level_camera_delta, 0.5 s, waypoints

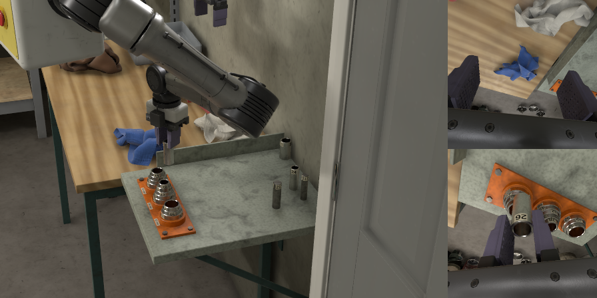R -132 911 1630, 0 100 0, 81 0 -58, 25. L -33 728 2023, 0 100 0, 51 0 -86, 94. Camera 1057, 0 50 87, 100 -1 0

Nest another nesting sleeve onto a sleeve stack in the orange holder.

R471509486500500500489 L500500500
